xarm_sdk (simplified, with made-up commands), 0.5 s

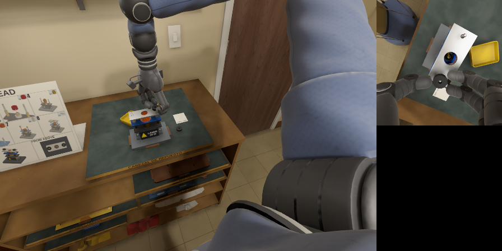R 625 -242 169, 0 0 -100, 99 13 0, 27, tips 0 -25 159, 15 24 160, -15 24 160. Base. Camera 123 -53 588, 58 -41 -70, -57 -82 0
arm.set_servo_cartesian([625.1, -242.2, 169.5, -179.9, -0.1, 97.4])
arm.set_gripper_position(150)
arm.move_thumb(0.0, -25.3, 158.5)
arm.move_index(15.2, 24.0, 160.0)
arm.move_middle(-15.2, 24.1, 160.3)
base.move(0.0, 0.0, 0.0)

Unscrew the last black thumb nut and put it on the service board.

arm.set_servo_cartesian([625.0, -241.9, 169.1, -180.2, 0.1, 97.1])
arm.set_gripper_position(90)
arm.move_thumb(0.0, -19.3, 158.5)
arm.move_index(15.2, 19.0, 160.0)
arm.move_middle(-15.2, 19.1, 160.3)
